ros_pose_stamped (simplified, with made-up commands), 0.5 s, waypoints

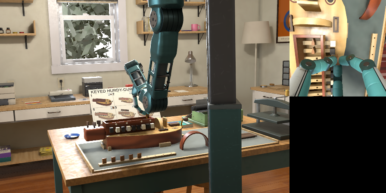R 246 -393 186, -22 -1 -98, -2 100 -1, 4, tips 0 -10 151, 10 6 151, -9 5 151. Base. Camera -16 1230 503, 16 -98 -14, -99 -16 -3
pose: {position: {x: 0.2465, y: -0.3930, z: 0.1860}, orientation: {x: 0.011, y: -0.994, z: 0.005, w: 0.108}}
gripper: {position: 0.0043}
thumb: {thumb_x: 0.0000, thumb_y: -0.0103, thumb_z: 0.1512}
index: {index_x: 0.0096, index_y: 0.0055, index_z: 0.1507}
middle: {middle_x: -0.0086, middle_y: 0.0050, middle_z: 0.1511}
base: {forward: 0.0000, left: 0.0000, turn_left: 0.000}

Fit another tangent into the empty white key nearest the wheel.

pose: {position: {x: 0.2897, y: -0.4370, z: 0.1657}, orientation: {x: 0.010, y: -0.991, z: -0.029, w: 0.129}}
gripper: {position: 0.0000}
thumb: {thumb_x: 0.0000, thumb_y: -0.0020, thumb_z: 0.1470}
index: {index_x: -0.0003, index_y: -0.0009, index_z: 0.1449}
middle: {middle_x: 0.0014, middle_y: -0.0020, middle_z: 0.1451}
base: {forward: -0.0001, left: 0.0000, turn_left: -0.001}
